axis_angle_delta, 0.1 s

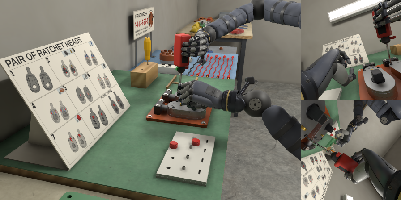R 554 -22 210, 70 72 -1, -72 69 -5, 36, tips 15 20 124, 20 71 125, 4 70 125, -12 70 122, -28 87 110. L 514 128 85, 72 -33 -61, -69 -18 -70, 5, tips 18 -32 107, 18 -62 108, 7 -43 74, -10 -40 66, -21 -39 60. Base. Camera 366 967 422, 27 -89 -37, -96 -29 0

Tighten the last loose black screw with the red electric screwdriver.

right position: -0.1 0.0 0.7; rotation: -0.68 -0.19 0.71 0.7; gripper: 2.1; thumb: 0.1 4.3 -1.7; index: 0.0 -2.5 -0.8; middle: 0.1 -1.2 -0.4; ring: 0.0 -0.6 -0.1; little: 0.0 0.0 0.0
left position: -0.1 0.0 0.0; gripper: 0.5; thumb: 0.0 0.0 0.0; index: 0.0 0.0 0.0; middle: 0.0 0.0 0.0; ring: 0.0 0.0 0.0; little: 0.0 0.0 0.0
